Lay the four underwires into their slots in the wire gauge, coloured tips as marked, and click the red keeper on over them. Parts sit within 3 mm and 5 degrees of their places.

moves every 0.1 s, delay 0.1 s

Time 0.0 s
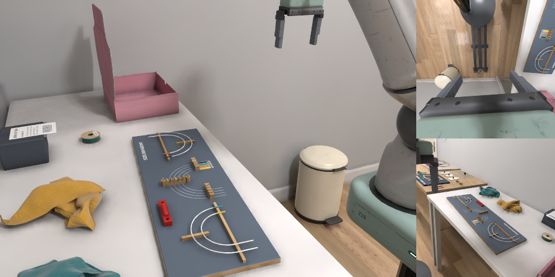C526 R560553508496600501411497454110e556488417

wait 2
R499502500499498499500
R497504499499495497500
R494506499498491496500
R492508498498488494500
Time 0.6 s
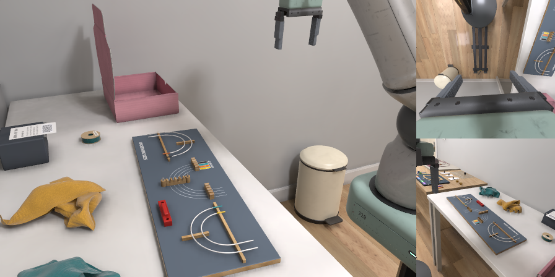C526 R559554508498600500413498451110e555489418

R490511499497485492500
R487514497495481491500e495504506
R486516498494478491500e496503507
R485516498494475490500e493505508
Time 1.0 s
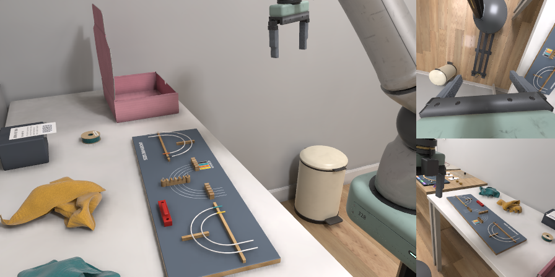C526 R555558507508600497424504436110e552491419

R482519497492472489500e491507508
R481520497491470488500e491508509
R480521497490468488500e490509510
R476522496488466489500e490510510
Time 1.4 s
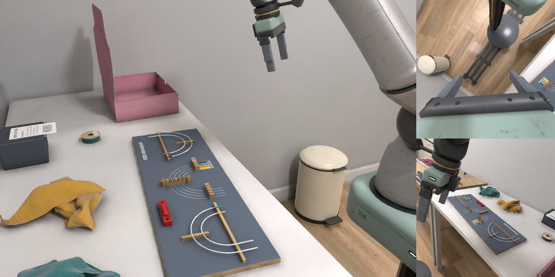C526 R547566506529595493461504408110e549494423

R474522496487464489500e490510511
R473522496486463489500e491510512
R470523495485462490500e491511512
R468523495484462491500e491511512
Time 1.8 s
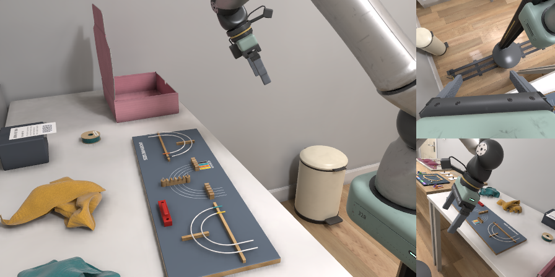C526 R536576504549587496514487402110e544498428

R466522494484462491500e492511513
R465520493484462492500e493510513
R463519492484462493500e494510512
R461518491484463494500e494510512
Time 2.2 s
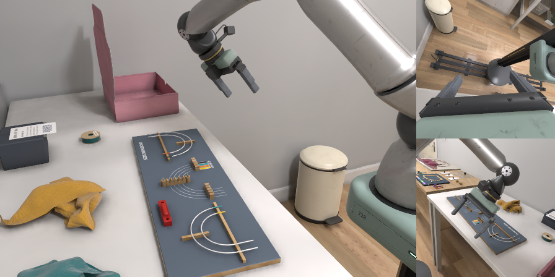C526 R521586501560580507561461432110e540503434

R460516489485465495500e495510513
R461513488486466495500e496509512
R461510488487467496500e497508512
R462508488487469498500e498508512
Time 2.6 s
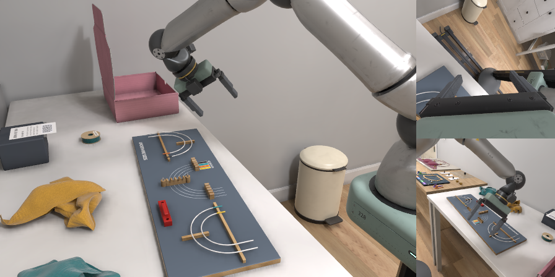C526 R504593497559578522581444483110e538508439

R464505488488472498500e499507511
R466502488490474499500e499506510
R467500488492476500500e500505509
R471498490493478500500e500505508
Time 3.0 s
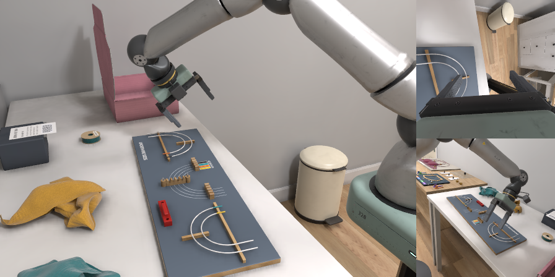C526 R488595491549581532576442530110e537511444

R474496491494481500500e500505508
R478496492495484501500e501503507
R481495493496486501500e501502506
R485495495497489501500e501502505
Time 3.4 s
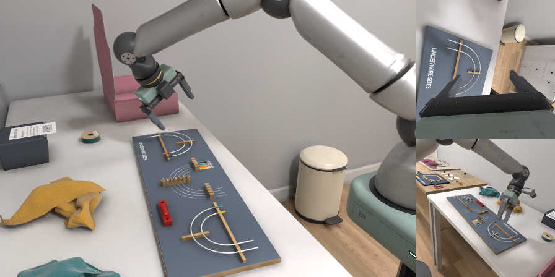C526 R477594488540584537564445553110e537513448

R489496497497492501500e501502504
R492497498498494501500e500501502
Re500500501
R499500499500499500500
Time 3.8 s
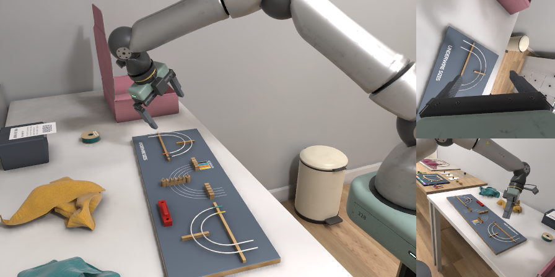C526 R471591486532586539555449566110e537514449

hold
hold
R502508503500500500471
R506517508500500500460
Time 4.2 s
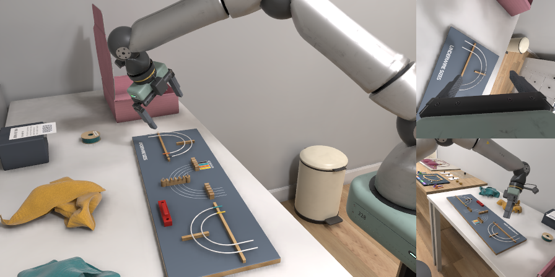C526 R471592486532586539555449567110e537514449

R510527512500500500460
R512532514500500500460
R511529513500500500460
R508522510500500500468
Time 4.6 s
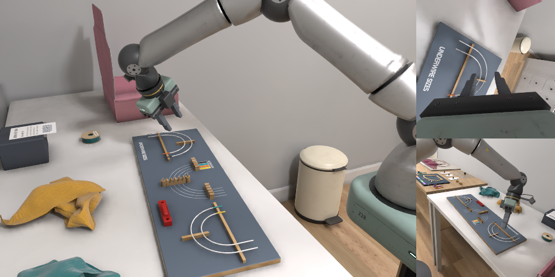C526 R475602490532586539555449567041e537516452

R505514506
R503508504
hold
R500501500
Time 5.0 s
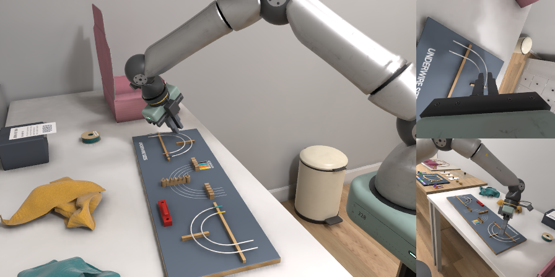C526 R477609493532586539555449567008e537517454

hold
R500500500
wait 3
R504505503e503501506
R508510507
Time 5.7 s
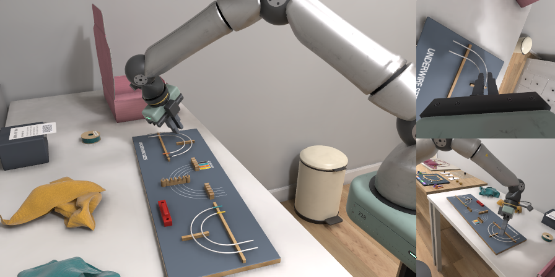C526 R477609493532586539555449567008e537517454

R508511508
R504509504
R502507502
R502504502
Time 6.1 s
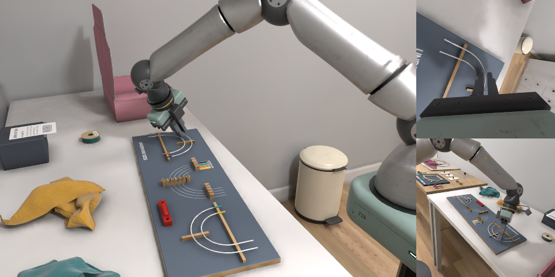C526 R480614496532586539555449567008e538518457

hold
hold
R500500500500500500492
hold
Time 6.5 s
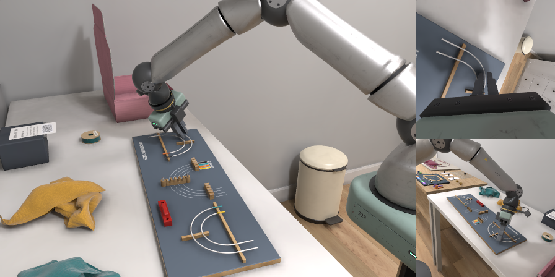C526 R480615496532586539555449567008e538519457

hold
hold
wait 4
R499490499500498500500
R499480498500496500500
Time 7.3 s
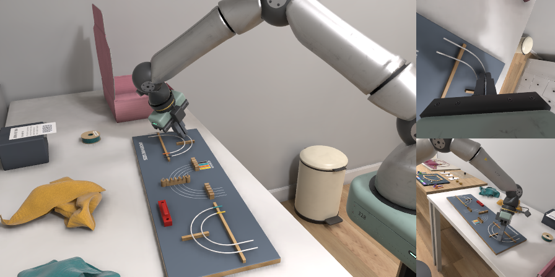C526 R480615496532586539555449567003e538519457

R499481494500490500500
R499488491500485500500
R499493489500482500500
R498495489500481500500
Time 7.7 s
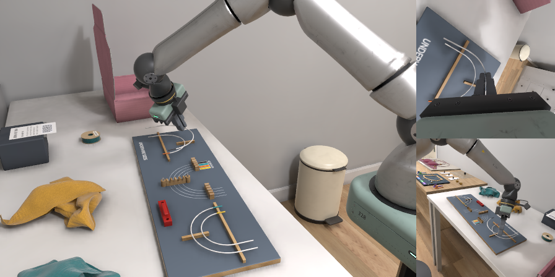C526 R480608495528586543547449572003e542512454

R498496489500481500500e512486497
R498497489500482500500
R498498488500482500500
R497498487500481500500
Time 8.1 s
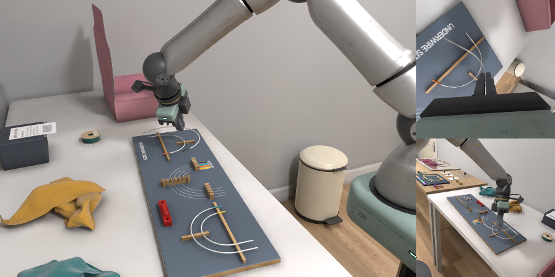C526 R479606489513586549522449583003e547506452

R498498487500481500500
R498499487499481500500
R498499487499481500500
R498500487500482500500
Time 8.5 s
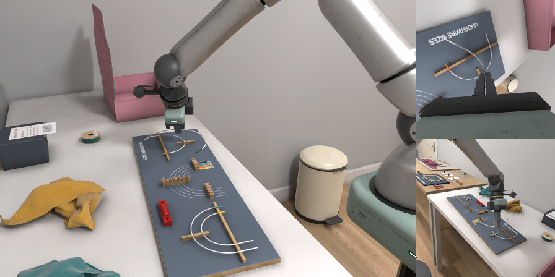C526 R478605483498586551497449586003e551500450

R498500486500482500500e510492499
R498500486500481500500e511492500
R498499486500481500500e511492499
R498500485500481500500
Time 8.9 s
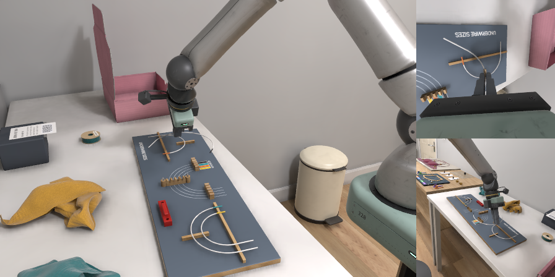C526 R477605478484586548473449582003e556496449

R498500486500481500500
R498499485500481500500
R498500484500482500500
R499500484500482500500
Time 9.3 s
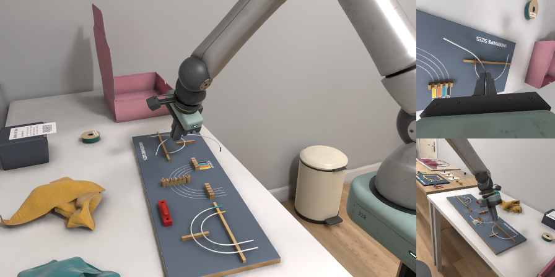C526 R476605471471586542450449570003e560493448

R499500484499481500500
R499500484499481500500
R499500484500482500500e509497504
R500500483500482500500
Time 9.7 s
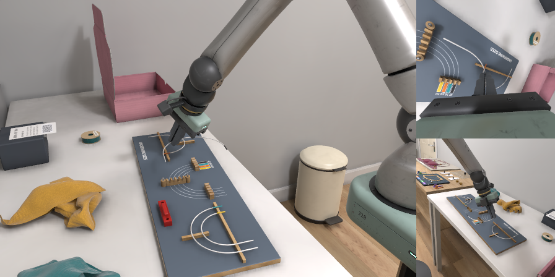C526 R476605464461586531433450554003e564491447

R500500483500481500500
R500500483500481500500
R500500484500481500500
R501500483499481500500
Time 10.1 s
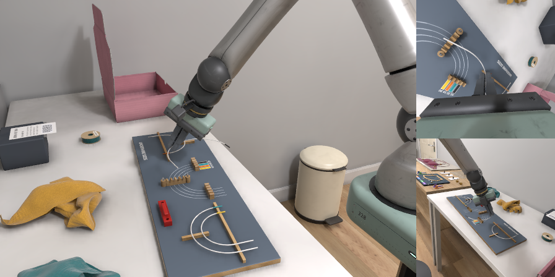C526 R476605456453586520420449533003e567490449

R502501483499481500500
R501501483500481501500
R501501482500482500500
R502500482500482500500
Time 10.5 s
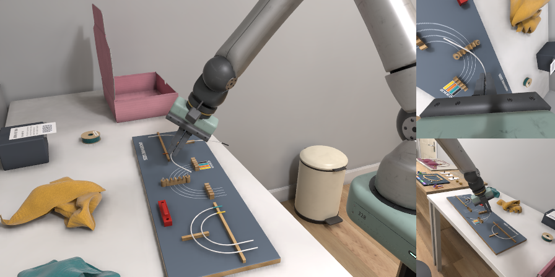C526 R476605449449586505414449508003e570491454

R503501483499481500500
R503501482499481500500
R502501483500481500500
R503501483500481500500e506526535
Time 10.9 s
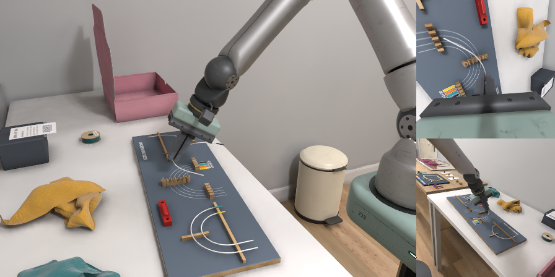C526 R478605441450586491415449485003e574497467

R503501483500481500500e505529534
R504501483500481500500
R504502483500481500500
R504503484500481500500
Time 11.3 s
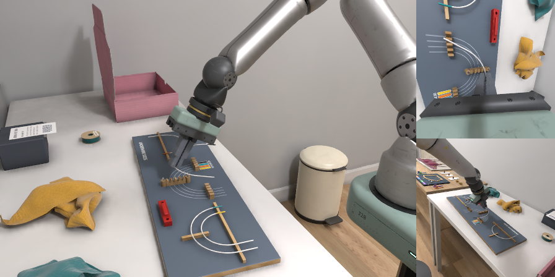C526 R479605433455586477423450461003e576509481

R504504483500481499500
R505504483500482499500
R505505485500483500500
R504507487500485500500
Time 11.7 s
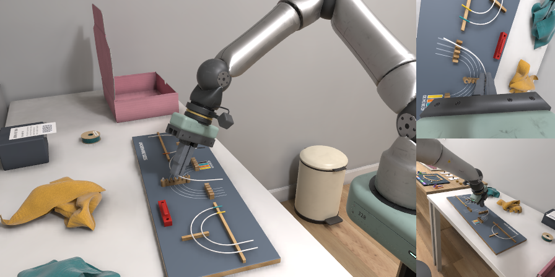C526 R481607426464587466437450441003e574521489

R502508492500491499500
R501508497
hold
R500502500
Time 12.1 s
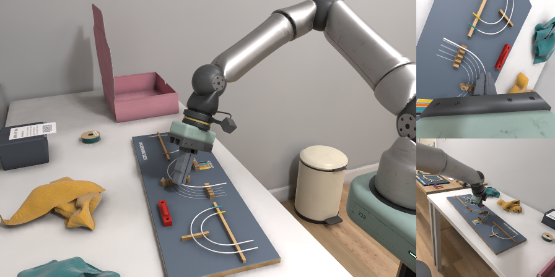C526 R482610423470587461446451432003e571528492

hold
hold
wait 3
R500504501
R501508501501499501500
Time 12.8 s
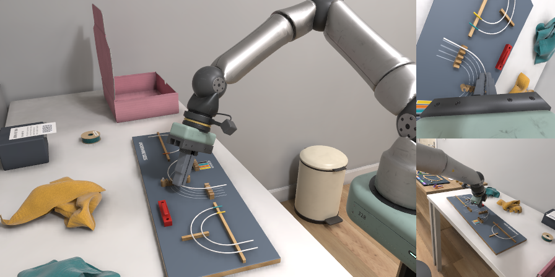C526 R482611423470587461446451432003e571528491

R501508501
R500506500500500500500
hold
R500501500
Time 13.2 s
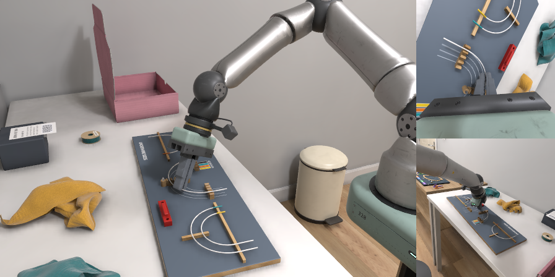C526 R482614423469587461446451431003e570528492

hold
hold
R500500500500500500510
R500500500500500500506
hold
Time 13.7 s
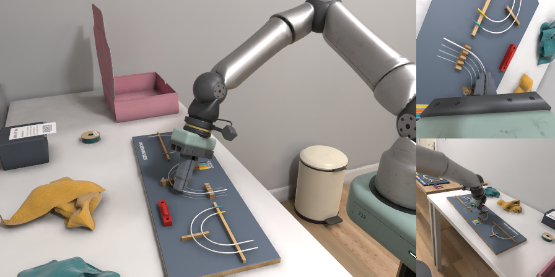C526 R482614423470587461446451432003e570529492

hold
R501498501
R503491504
R506483507500501500500
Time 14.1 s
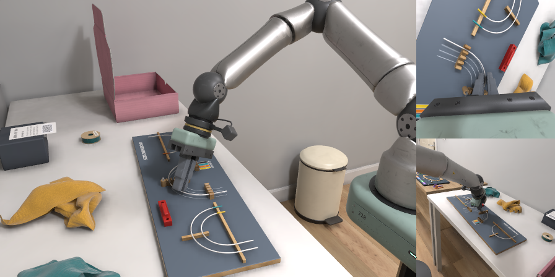C526 R483614423470587461446451432007e571528492

R508481505498506498500
R508484501496511495500
R506490497495514493500e506488496
R504495493494516493500e502489494
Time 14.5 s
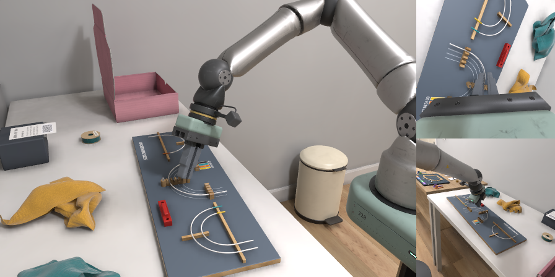C526 R486606425469587461439451438007e576524491

R503498491494517493500
R503499491494516493500
R503499491494516493500
R503500492494516493500
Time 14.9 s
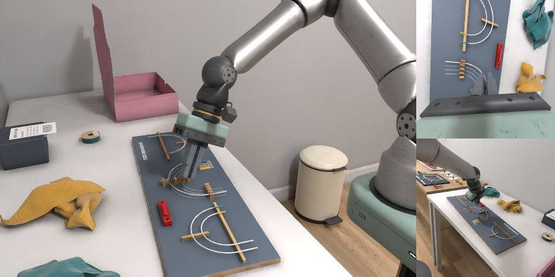C526 R487605421469587461421454460007e576518488

R503500491494516493500
R503500491494516493500
R502500490494516493500
R502500491494516493500
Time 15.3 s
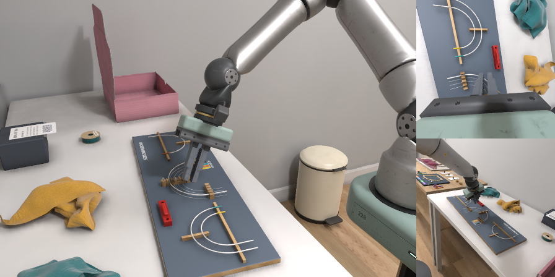C526 R489605418469587461409460485007e575512482

R503500491494516493500
R504500491494516493500
R503500491494516493500
R502500491494516493500
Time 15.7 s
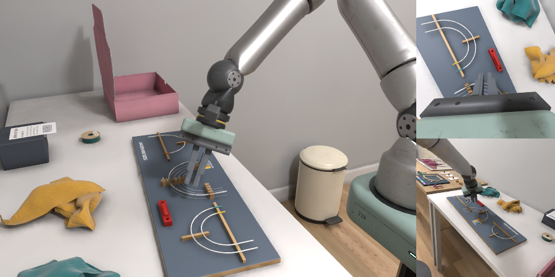C526 R490605414468586461405470512007e574506477

R503501491494516493500
R503500491494516494500
R503500491494516493500
R503500491494516493500
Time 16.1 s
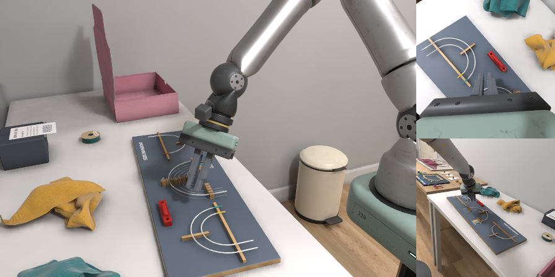C526 R491605410467586461409482537007e573501470

R502500491494515493500
R503500491494515493500
R503500491494516493500
R503500491494516493500
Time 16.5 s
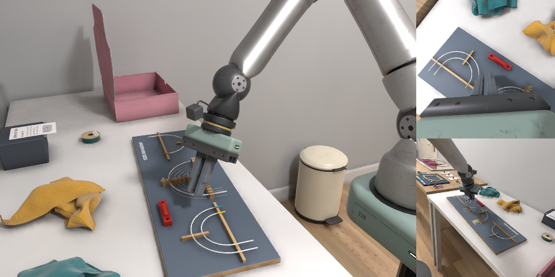C526 R492605406467586461419496559007e571497464

R502500491494516493500
R503500491494516493500
R503500491494516493500
R503500491494516494500
